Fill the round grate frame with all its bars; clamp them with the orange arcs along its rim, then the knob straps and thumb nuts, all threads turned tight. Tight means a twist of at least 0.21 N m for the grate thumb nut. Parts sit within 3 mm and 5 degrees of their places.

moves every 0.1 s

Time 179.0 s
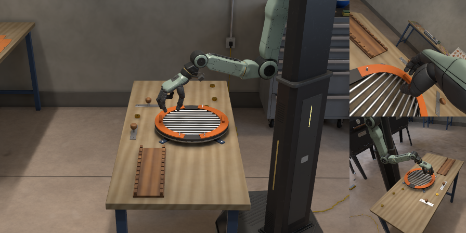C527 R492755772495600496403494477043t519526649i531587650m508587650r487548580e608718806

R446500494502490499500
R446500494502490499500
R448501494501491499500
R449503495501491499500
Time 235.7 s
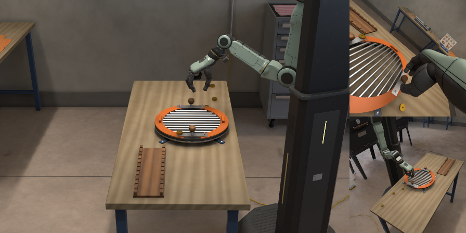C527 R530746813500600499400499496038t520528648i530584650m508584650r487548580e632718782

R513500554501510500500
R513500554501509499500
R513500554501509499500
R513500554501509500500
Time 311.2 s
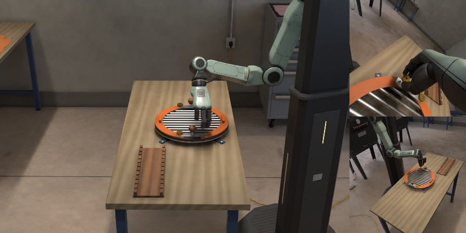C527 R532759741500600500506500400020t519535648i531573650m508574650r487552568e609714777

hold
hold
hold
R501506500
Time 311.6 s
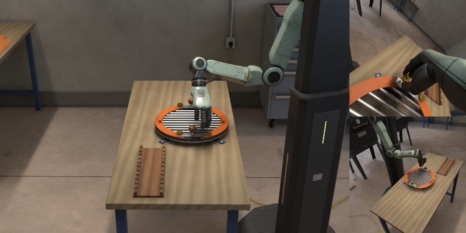C527 R532759741500600500506500400020t519535648i531573650m508574650r487552568e609714777

R501513500
R501516500
R501515500
R501513500
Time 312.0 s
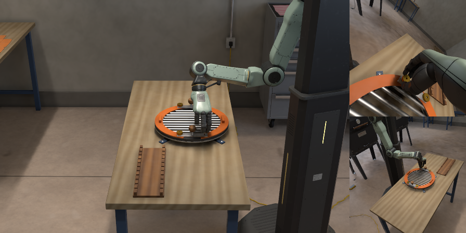C527 R532765741500600500506500400020t519535648i531573650m508574650r487552568e610714777

R501510500
R501506500
hold
R501503500500500500500
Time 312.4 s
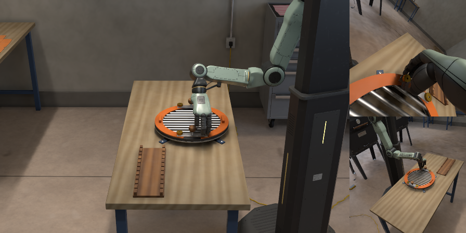C527 R532767741500600500506500400020t518534648i531573650m508573649r487552568e610714777

hold
R501503500
hold
hold
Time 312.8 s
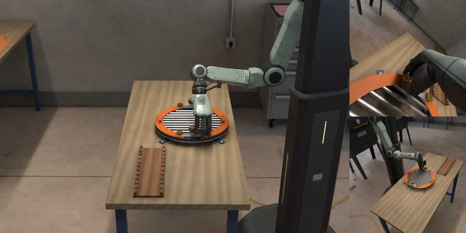C527 R532768741500600500506500400020t519534648i531573650m508574650r487552568e611714777

hold
Rt501505499i500498499m500498499
Rt500499500i500499500m500499500
Ri500501500m500501500
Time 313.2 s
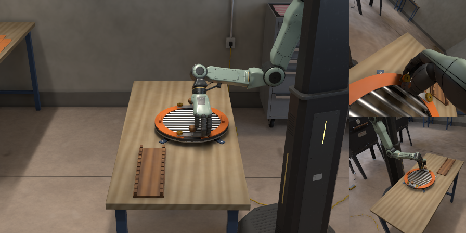C527 R532768741500600500506500400022t519533648i531574650m508574650r487552568e611714777

Rt500499500
Rt500499500i500501500m500501500
Rt500499500i500501500m500501500
Rt500497500i500503500m500503500
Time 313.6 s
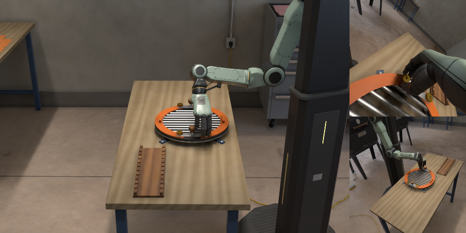C527 R532768741500600500506500400025t518532648i531576650m508576650r487552568e611714777

Rt500498500i499503500m500503500
Rt500499500r500500501
Rt501501501i500503500m500503500r500498505
R496500501r500499506
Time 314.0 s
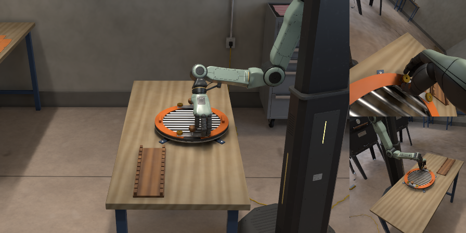C527 R532768741500600500506500400030t519531649i530579650m508580650r487551571e611714777

R489500504r500499506
R487500499r500499506
R490500488r500498505
R501501483
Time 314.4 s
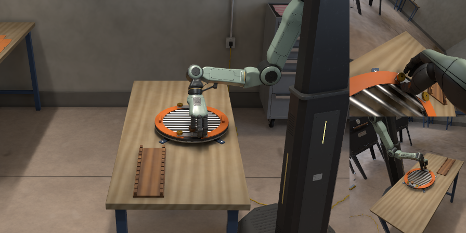C527 R528768738500600500506500400030t519531649i531581650m508581650r487549578e606713776

R513500486r500499502
R522499492
R528500496t505505499
R525501507t512511499
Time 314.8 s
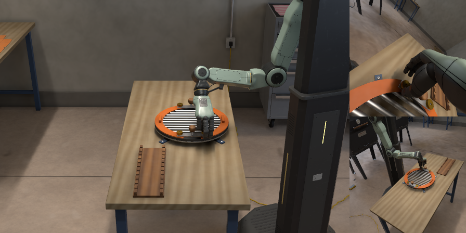C527 R536768737500600500507500400044t513518650i531581650m508581650r487548579e613715776

R516501523t514519499
R498500529t506514498
R481500520t500502500
R473501509t497497500
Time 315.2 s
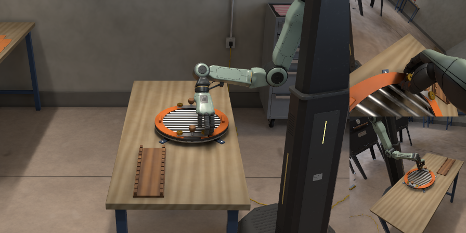C527 R535768744500600499507499400030t523536648i531580650m510589652r487548579e613715778

R471501504m498491498
R478500495m499488496
R489499480i497489498m499493498
R504500474i498488498m500499500
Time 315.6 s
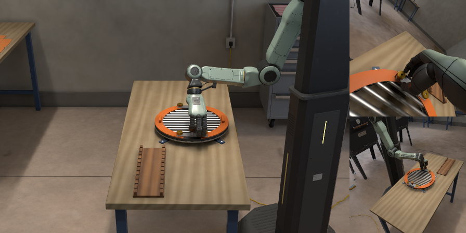C527 R527768741500600500506500400029t520532648i531582650m508579649r487548579e605713776

R517500481i499496499m500502501
R523500490i500501500
R527500495
R525501507t511511500
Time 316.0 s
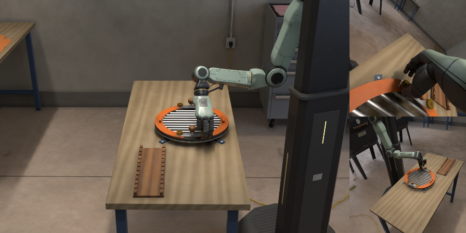C527 R534768736499600500506500400044t510517649i530580650m508580650r487548579e613715776

R516501524t513518499
R498500528t507513499
R481501519t500502500
R472501509t497498500
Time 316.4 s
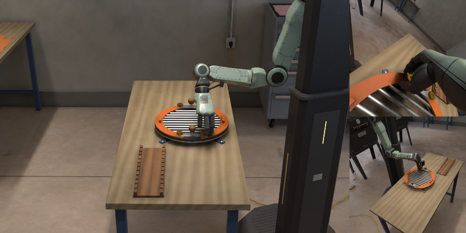C527 R534768744500600499507499400032t522535648i531581650m509590652r487548579e614715778

R471501504t497496500m499491498
R478500495m499488497
R490499480i498489498
R504499475i498489498m500499500
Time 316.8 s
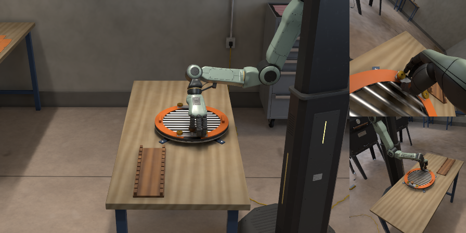C527 R527769741500600500506500400030t520532648i531582650m508578649r487548579e605713776

R516500480i500497500m500502501
R523500489i500500501
R527501495t504506500i500502500
R524501508t511512500i500501500
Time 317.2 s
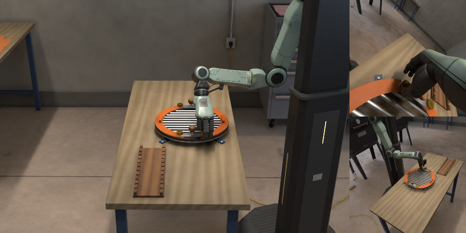C527 R536769737500600500506500400043t514518649i530580650m508580650r487548579e613715776

R515501524t513519499
R498500528t506514498
R482501519t500502500
R472501509t497497500
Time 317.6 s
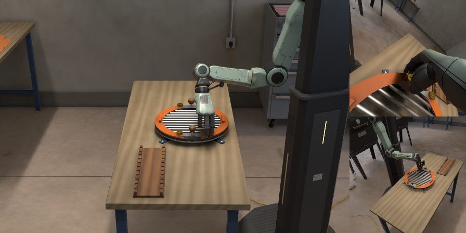C527 R536769744500600499507499400030t522536648i531580650m509589652r487548579e614715778

R471501504t497496501m499491498
R478500495m500489496
R490499480i497489498m500494498
R504499475i498489498m501500500
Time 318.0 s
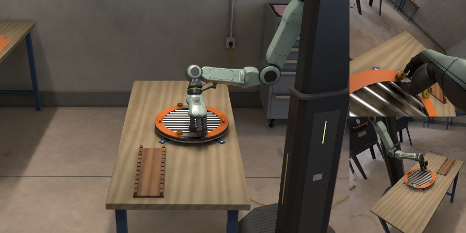C527 R527769739500600500506500400029t520532649i530581650m508578649r487548579e606713776

R516500481i500497499m500502501
R523500489i500501501
R527501495
R524501507t512511499i500501500
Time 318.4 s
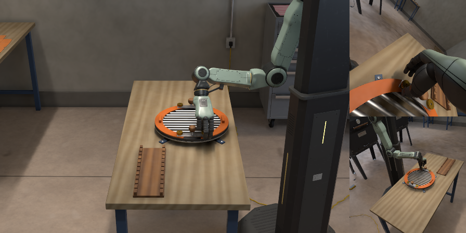C527 R534769736499600500506500400044t510517649i530580650m508580650r487548579e613715776

R516501524t514519498
R498500529t507514498
R481501519t500502500
R472501508t497497501
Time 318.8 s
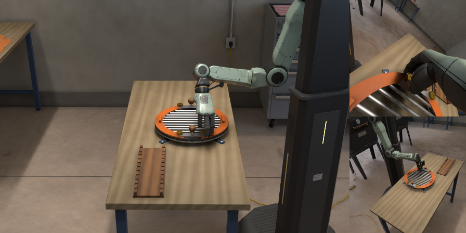C527 R536769744500600499507499400030t523536648i530580650m509589652r487548579e614715778

R471501504m499491498
R478500495m499488497
R489499481i498489499m499490498
R504500475i498489499m500499500
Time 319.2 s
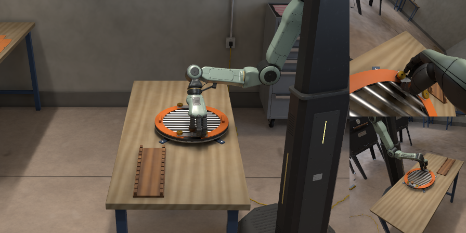C527 R527769739500600500506500400028t520532649i531580650m508578649r487548579e605713776

R516500481i500497500m500502501
R523500489i500501500
R527500494m500502500
R524501507t511511499
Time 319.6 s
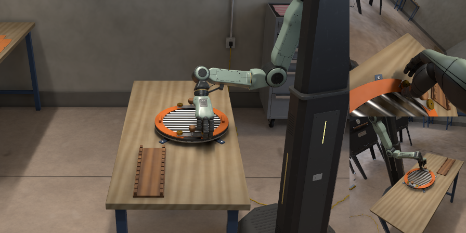C527 R536769737500600500506500400043t514518650i531580650m508581650r487548579e613715776

R515501524t513519499
R498500528t506514498
R482501519t500502500
R473501509t497497500m500498500
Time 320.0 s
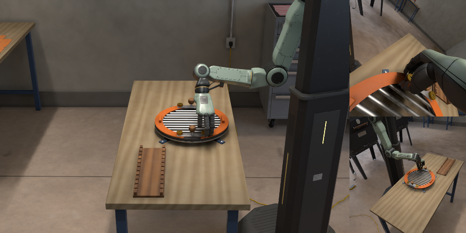C527 R534769744500600499507499400031t522535648i531581650m509590652r487548579e614715778

R471501504m499491499
R478500495m499488497
R489499480i498489498m500490497
R503500475i498489498m500493498
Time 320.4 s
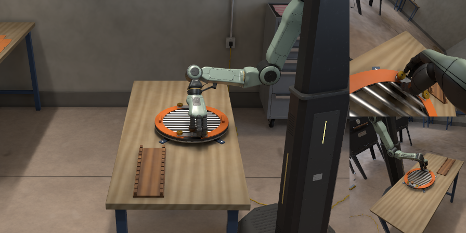C527 R527769739500600500506500400028t520532648i531580650m508578649r487548579e606713776

R516500481i500497499m500501500
R523499490i500501500m500503501
R527500495m500504501
R524501507t512511500
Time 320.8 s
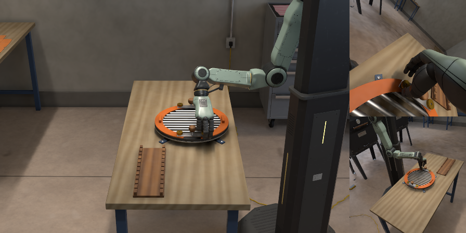C527 R534769736499600500506500400043t510517649i531580649m508580650r487548579e613715776

R516501524t514518499
R499500528t507514498
R482500519t500502500
R472501509t497498501
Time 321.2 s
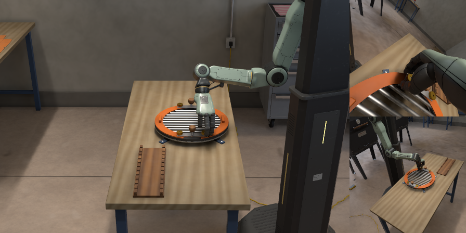C527 R534769744500600499507499400032t522535648i531580650m509590652r487548579e614715778

R470501504t497496501m499491498
R478500494t498498500i499497500m499488497
R489499480i498489499m500490498
R498499477i498490499m500496499
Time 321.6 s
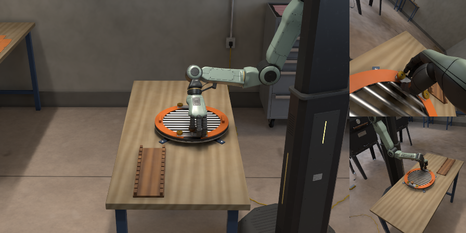C527 R527769739501600500506500400028t520532649i531581650m508578649r487549579e606713776

R501499487i499497499m500501500
R501500496i500501500m500503501
hold
hold
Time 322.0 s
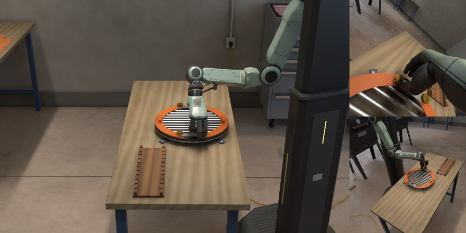C527 R527769737500600500506500400029t519532649i530580650m508580650r487548579e606713775

hold
R510500496
R521500493
R526500494
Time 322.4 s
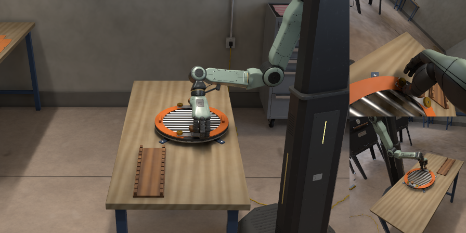C527 R531769736499600500506500400037t508524648i530580650m508580650r487548579e609714775

R527501500t510506500
R522501516t516513500
R510500529t514519499
R490500528t504507499
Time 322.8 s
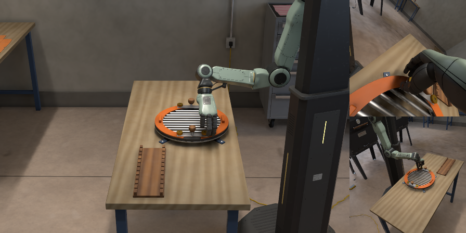C527 R538769744499600499506499400028t523534648i531580650m508583651r487548579e616716777

R475501518t498500500
R469501509t496497500m499494498
R473501502m498485496
R482501487i497491498m499484495
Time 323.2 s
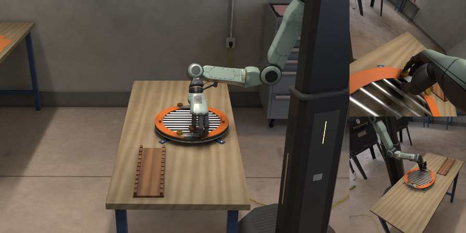C527 R529769745501600499507499400037t520532648i534593652m508584650r487548579e607713778

R495500472i496484497m500494498
R510499474i498488498m500501501
R521499483i500498500
R526500492i501502501m500503501
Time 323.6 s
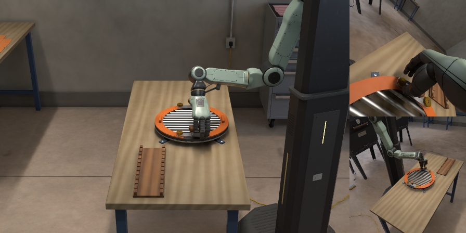C527 R531769736499600500506500400037t509522648i530578649m508580650r487549579e609714775

R527501500t508507500
R520502516t514515500i500502500
R507501528t510518499i500501500
R489500527t502506499
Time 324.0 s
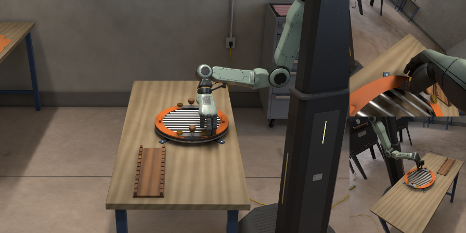C527 R538769744500600499506500400028t522534649i531580650m508583650r487548579e616716777

R476500518t498499500
R470501510m499493498
R473501502m499485497
R482501487m500484496
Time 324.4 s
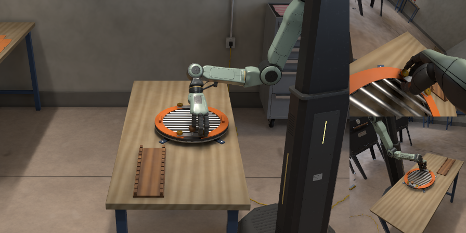C527 R528769744500600499507499400035t520532649i533592651m508581650r487548579e607713778

R495500472t499499500i496484498m500494499
R510499473i498487498m500501501
R521499483i500498499
R526500492i500502500m500503501
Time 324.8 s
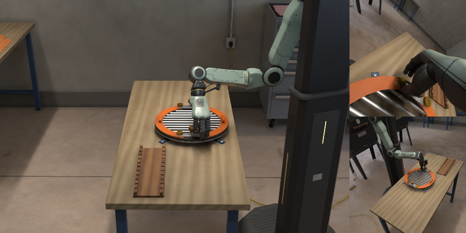C527 R531769736499600500506500400036t509523649i530578649m508580650r487549579e609714775

R527501500t509507500
R521502516t515513500i500502501m500501500
R511502529t518518500
R491500527t505508499
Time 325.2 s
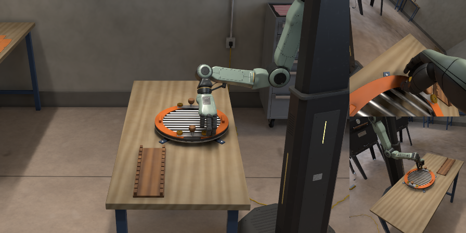C527 R538769744500600499506499400029t523534649i530581650m508584651r487548579e616716777

R476500518t499500500
R470501510t497497500m499493498
R471500502t497497500m498484496
R479499486m498481495
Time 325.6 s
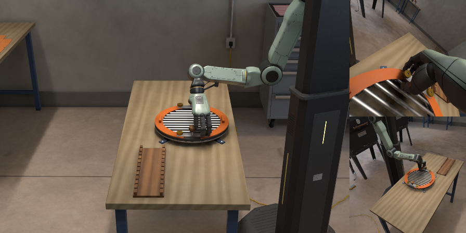C527 R530769745502600499508499400038t520532649i536590652m508588651r487548579e607713778

R486498470i494491498m499482495
R504501473i496489497m500494498
R519500483i499498499m500503501
R527499492i500501501m500505502
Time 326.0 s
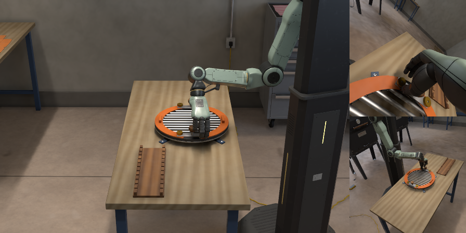C527 R531769736499600500506500400035t509524648i530579649m508578649r487548579e609714775

R529500500t507506500i501502501m500504502
R522501516t515512501
R511502529t519518500
R490501528t506508499
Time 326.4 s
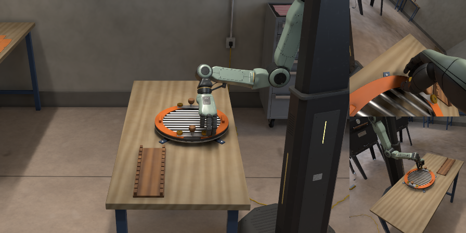C527 R538769744500600499506499400029t522534649i531580650m508583651r487548579e616716777

R476501518t500500499
R470501510t497497500
R473500503m498484496
R483499494m499482495
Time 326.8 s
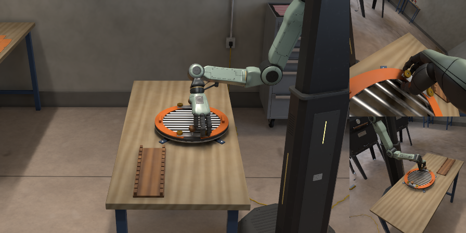C527 R531769745502600499509499400037t520532648i537588651m508590652r487548579e608713778

R492498486501502503500i493492498m500482494
R500500488501497502500i494488498m500485495
R506501495500491501500i496489498m500500501
R508499499500491500500m500506503
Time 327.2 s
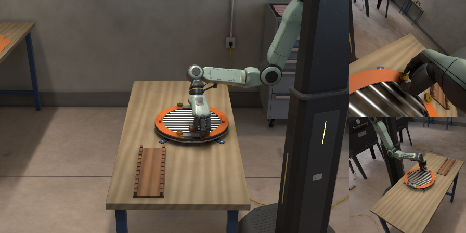C527 R531769741500600500516500401027t520532649i529581650m508575648r487548579e607713777

R507499500500494500500m500507502
R503500500500497500500m500504501
hold
Ri501498500
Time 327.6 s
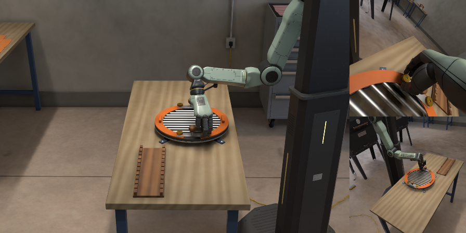C527 R532769741500600500520500402028t520532649i529578649m508581650r487548579e607713776

Ri501499500
Ri501499500
Ri501500500
Ri501501500
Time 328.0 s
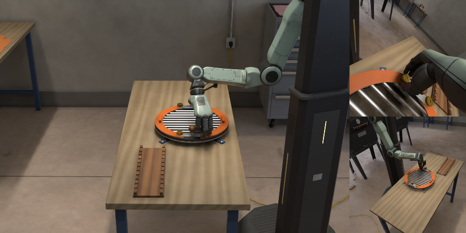C527 R532769741500600500520500402028t520532649i530578650m508581650r487548579e607713776

hold
Rt500501500i500499500m500498500
R500500501t500505500i500496500m500495500
R500500501500499500500m500495500
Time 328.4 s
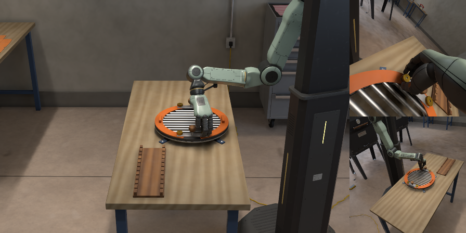C527 R532769741500600500520500402024t520535649i531577650m508578650r487548579e607713776

Rt500504500i500501500m500495500
R500500501t500499500i500499500m500499499
Rt501510497i499494498m500495497r500500499
Rt501519494i499489497m500490496r500500496
Rt502527490i498485495m499485494
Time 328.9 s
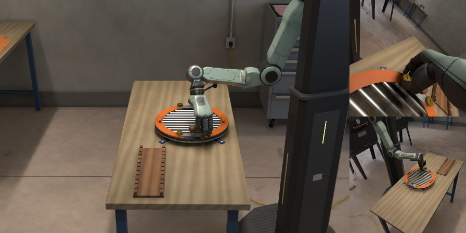C527 R532769741500600500521500402019t520538648i531576650m508577650r487549577e606713776

R500499500500501500500r500500496
R500499500500507500500t502525491r500500497
R500499500500513500500r500500497
R500499500500516500500r500501497
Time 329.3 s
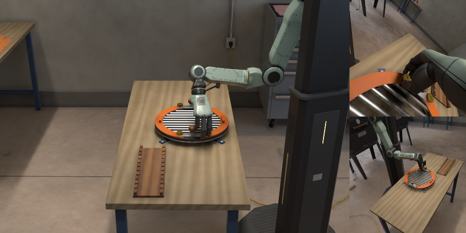C527 R532769741500600500511500401018t519539648i531576649m507576650r487549573e609714777

R500499500500517500500r500501497
R500499500500517501500
R500499500500517501500t506525491r500501497
R500499500500517500500
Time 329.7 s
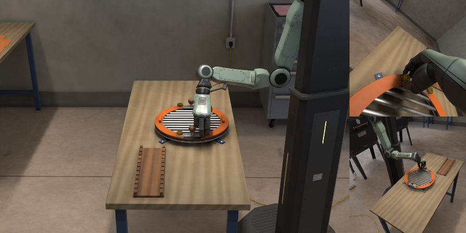C527 R532769741500600500482500402018t516539647i531574649m507576650r487550569e617716777

R500499500500517500500
R499499500500516501500t508525491r500501499
R500499501500516501500
R500499500500517500500
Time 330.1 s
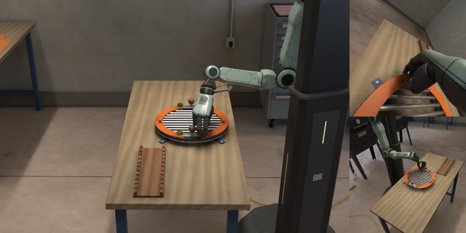C527 R532769741500600500462500408017t515539647i532574649m507576650r487551568e625717778

R500500500500517500500t510525491m500486494
R500500500500517500500
R500499500500517500500
R500499500500517501500t512526491
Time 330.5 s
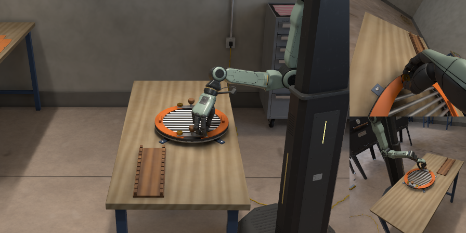C527 R532769741500600499437500422017t515539647i532574649m508575649r487551568e632718778

R500500500500516501500
R500499500500510500500
R500499500501504500500t513526491i496487496
hold
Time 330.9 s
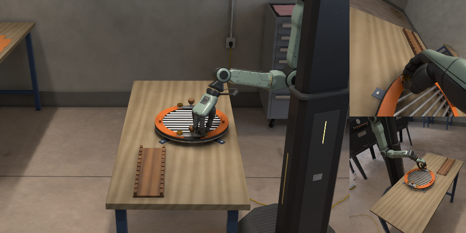C527 R532769741500600500429500430017t515539647i532575649m508575649r487551568e636718778

R500500501500501500500t514526491
hold
R500500500
R501500500500500500500t513527490i497484495m500490496
